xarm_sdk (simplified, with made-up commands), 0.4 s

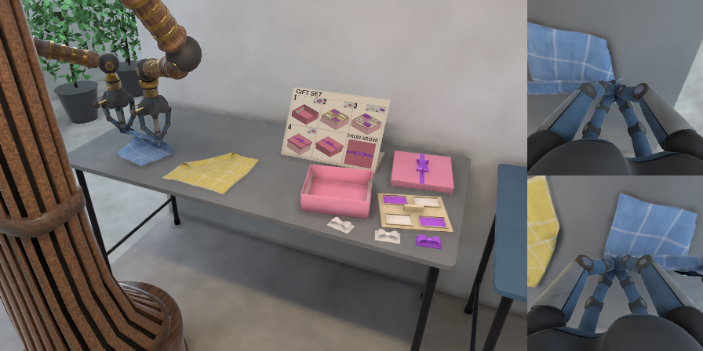R 556 63 96, 1 0 -100, 74 67 1, 2, tips 0 -12 177, 11 -1 175, 2 9 178, -7 -1 178. L 564 264 95, 1 0 -100, -67 74 -1, 0, tips 0 8 178, 11 -2 179, 1 -11 177, -9 -1 178. Base. Camera -678 -1068 858, 76 39 -52, 45 -89 -3
right.set_servo_cartesian([556.0, 62.6, 95.8, 179.4, 0.3, 132.3])
right.set_gripper_position(7)
right.move_thumb(0.0, -11.8, 176.6)
right.move_index(10.6, -1.0, 174.7)
right.move_middle(1.8, 9.5, 177.7)
right.move_ring(-6.6, -0.6, 178.2)
left.set_servo_cartesian([564.2, 263.7, 94.6, -179.6, 0.5, -137.8])
left.set_gripper_position(0)
left.move_thumb(0.0, 7.6, 178.1)
left.move_index(11.1, -1.9, 179.0)
left.move_middle(0.8, -11.2, 177.4)
left.move_ring(-9.4, -0.7, 178.2)
base.move(0.0, 0.0, 0.0)

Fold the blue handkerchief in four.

right.set_servo_cartesian([522.9, 63.9, 179.1, 177.5, 2.1, 132.2])
right.set_gripper_position(0)
right.move_thumb(0.0, 9.7, 161.5)
right.move_index(-16.5, 0.3, 154.0)
right.move_middle(-0.2, -25.2, 150.8)
right.move_ring(27.5, 0.0, 150.1)
left.set_servo_cartesian([531.5, 265.2, 178.1, -178.0, 2.3, -137.8])
left.move_thumb(0.0, -17.4, 160.1)
left.move_index(-25.1, 0.4, 149.7)
left.move_middle(0.4, 22.4, 151.4)
left.move_ring(26.5, -0.5, 149.8)
base.move(-0.1, 0.0, 0.0)
